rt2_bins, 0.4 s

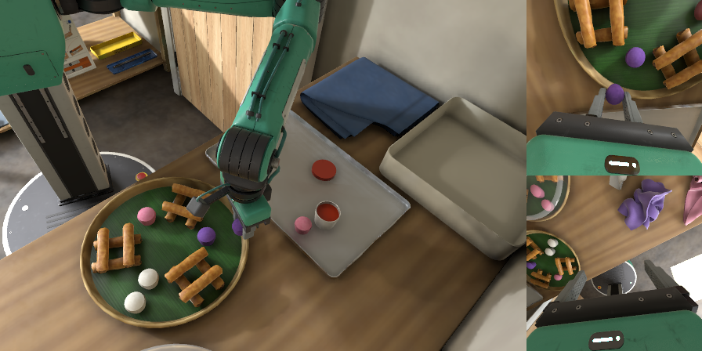R 568 -107 1052, 0 0 -100, 0 -100 0, 110. L 555 382 842, 0 0 -100, -100 -7 0, 32. Base. Camera 889 240 1475, -54 28 -79, 38 92 6

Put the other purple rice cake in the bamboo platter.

0 128 128 128 128 128 128 0 119 114 123 128 128 95 184 128 128 128
